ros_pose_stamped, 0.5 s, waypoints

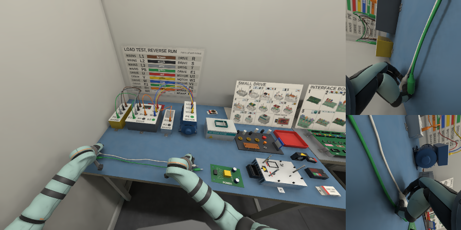R 395 -155 0, -14 -48 -86, 96 -28 0, 2, tips 15 28 89, 16 48 90, 6 37 61. L 527 370 0, 13 49 -86, -97 25 -1, 1, tips 14 -29 89, 15 -49 90, 5 -36 60. Base. Head -7 36. Camera 131 -10 602, 75 -10 -66, -12 -99 1
right_pose: {position: {x: 0.3952, y: -0.1555, z: -0.0003}, orientation: {x: 0.773, y: 0.579, z: -0.207, w: 0.158}}
right_gripper: {position: 0.0023}
right_thumb: {thumb_x: 0.0145, thumb_y: 0.0279, thumb_z: 0.0892}
right_index: {index_x: 0.0157, index_y: 0.0485, index_z: 0.0903}
right_middle: {middle_x: 0.0056, middle_y: 0.0370, middle_z: 0.0607}
left_pose: {position: {x: 0.5272, y: 0.3698, z: -0.0004}, orientation: {x: -0.590, y: 0.764, z: 0.158, w: 0.209}}
left_gripper: {position: 0.0013}
left_thumb: {thumb_x: 0.0143, thumb_y: -0.0288, thumb_z: 0.0889}
left_index: {index_x: 0.0153, index_y: -0.0492, index_z: 0.0903}
left_middle: {middle_x: 0.0055, middle_y: -0.0362, middle_z: 0.0604}
base: {forward: 0.0000, left: 0.0000, turn_left: 0.000}
head: {pan: -0.121, tilt: 0.620}

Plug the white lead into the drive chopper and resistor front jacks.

right_pose: {position: {x: 0.3949, y: -0.1560, z: 0.0015}, orientation: {x: 0.772, y: 0.579, z: -0.209, w: 0.158}}
right_gripper: {position: 0.0000}
right_thumb: {thumb_x: 0.0165, thumb_y: 0.0456, thumb_z: 0.0799}
right_index: {index_x: 0.0184, index_y: 0.0328, index_z: 0.0805}
right_middle: {middle_x: 0.0056, middle_y: 0.0371, middle_z: 0.0551}
left_pose: {position: {x: 0.5259, y: 0.3705, z: 0.0009}, orientation: {x: -0.589, y: 0.764, z: 0.159, w: 0.209}}
left_gripper: {position: 0.0000}
left_thumb: {thumb_x: 0.0169, thumb_y: -0.0447, thumb_z: 0.0803}
left_index: {index_x: 0.0193, index_y: -0.0332, index_z: 0.0813}
left_middle: {middle_x: 0.0055, middle_y: -0.0362, middle_z: 0.0547}
base: {forward: -0.0001, left: 0.0000, turn_left: 0.000}
